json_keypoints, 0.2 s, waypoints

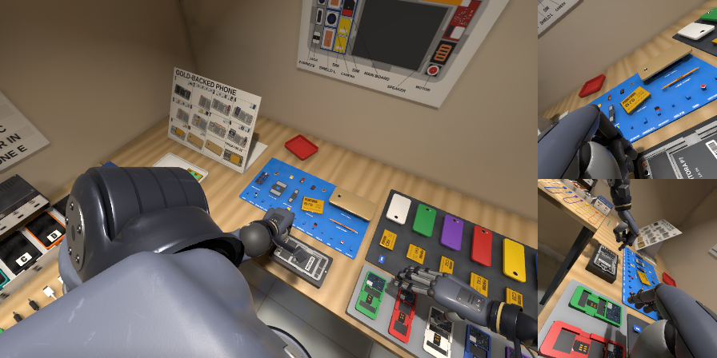R 460 -65 89, -4 26 -97, -13 96 26, 96, tips 15 -12 123, 21 106 124, 4 106 125, -13 107 122, -28 104 102. L 340 279 58, 17 -2 -99, -90 -41 -14, 0, tips 21 -44 80, 17 -48 125, 6 -43 75, -10 -40 66, -22 -39 60. Base. Head 51 51. Camera 98 60 716, 39 49 -78, 78 -62 0
{"right": {"points": [464.7, -95.4, 205.1, 467.7, -120.3, 74.2, 452.9, -9.2, 104.1], "thumb": [15.0, -12.1, 123.1], "index": [21.1, 105.7, 124.2], "middle": [3.9, 106.3, 125.3], "ring": [-12.5, 106.7, 121.6], "little": [-28.2, 104.4, 102.2]}, "left": {"points": [320.5, 280.5, 176.3, 331.3, 274.5, 56.5, 349.3, 282.7, 59.4], "thumb": [20.9, -44.2, 80.4], "index": [17.1, -48.1, 124.6], "middle": [6.2, -43.4, 74.6], "ring": [-10.1, -40.0, 66.2], "little": [-22.2, -38.6, 60.0]}, "base": [0.0, 0.0, 0.000], "head": [0.898, 0.891]}

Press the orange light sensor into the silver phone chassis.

{"right": {"points": [464.4, -95.9, 205.2, 467.5, -120.7, 74.3, 452.7, -9.7, 104.3], "thumb": [14.9, -12.0, 123.1]}, "left": {"points": [304.7, 266.8, 157.2, 329.1, 272.9, 39.4, 346.5, 280.8, 45.2], "thumb": [21.0, -44.1, 80.2], "index": [17.6, -48.2, 124.9], "middle": [6.2, -43.4, 74.5], "ring": [-10.1, -40.0, 66.1], "little": [-22.0, -38.4, 60.3]}, "base": [0.1, 0.0, 0.000], "head": [0.896, 0.891]}
